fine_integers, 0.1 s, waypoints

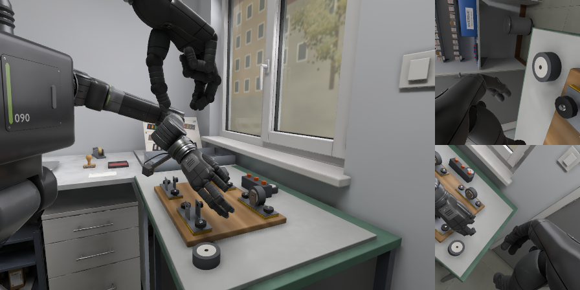R 416 -159 346, 0 0 -100, 82 58 0, 37, tips 15 21 124, 24 72 125, 6 73 125, -10 40 66, -22 39 59. L 485 19 115, 69 13 -72, -18 98 1, 72, tips 15 -3 124, 24 -90 125, 7 -90 126, -10 -40 66, -21 -39 60. Base. Camera 467 -503 335, 1 99 -15, 100 0 2
41605,-15864,34636,14411,27902,-17,3682,1483,2086,12440,2352,7242,12548,602,7295,12495,-962,4018,6565,-2156,3927,5902,48512,1874,11527,-2079,23626,931,7231,1479,-292,12439,2387,-8999,12539,671,-9047,12558,-1015,-4009,6592,-2138,-3895,5953,0,0,0

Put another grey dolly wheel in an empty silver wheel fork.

41614,-15881,34676,14523,27870,-35,3672,1441,2085,12415,2469,7138,12515,608,7220,12497,-964,4025,6574,-2132,3927,5866,46061,-2599,10285,-1175,24117,491,7275,1504,-278,12438,2384,-9067,12535,665,-9141,12559,-1028,-4030,6547,-2105,-3888,5961,6,6,2
